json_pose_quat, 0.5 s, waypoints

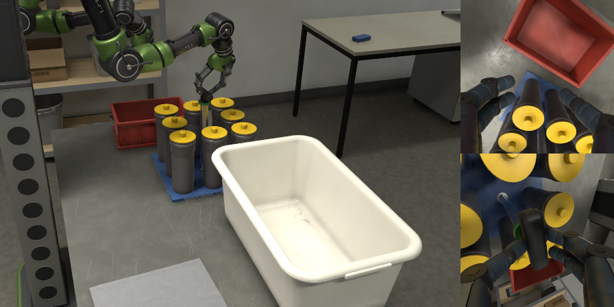R 491 -65 329, -41 14 -90, -91 -11 40, 25, tips 0 -21 146, 12 20 147, -12 21 147. L 329 180 333, 0 1 -100, 91 41 0, 53, tips 0 36 145, 12 -35 146, -12 -34 146. Base. Camera -24 -1627 1038, 32 80 -50, 94 -35 4
{"right": {"position": [0.491, -0.065, 0.329], "rotation": [0.093, 0.716, -0.661, -0.203], "gripper": 0.025, "thumb": [0.000, -0.021, 0.146], "index": [0.012, 0.020, 0.147], "middle": [-0.012, 0.021, 0.147]}, "left": {"position": [0.329, 0.180, 0.333], "rotation": [0.002, -0.543, -0.840, -0.003], "gripper": 0.053, "thumb": [0.000, 0.036, 0.145], "index": [0.012, -0.035, 0.146], "middle": [-0.012, -0.034, 0.146]}, "base": [0.000, 0.000, 0.000]}

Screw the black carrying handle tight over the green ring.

{"right": {"position": [0.491, -0.064, 0.329], "rotation": [0.088, 0.699, -0.679, -0.207], "gripper": 0.007, "thumb": [0.000, 0.004, 0.133], "index": [0.012, -0.001, 0.138], "middle": [-0.012, 0.000, 0.139]}, "left": {"rotation": [0.002, -0.543, -0.840, -0.004], "gripper": 0.054, "index": [0.012, -0.036, 0.146], "middle": [-0.012, -0.035, 0.147]}}
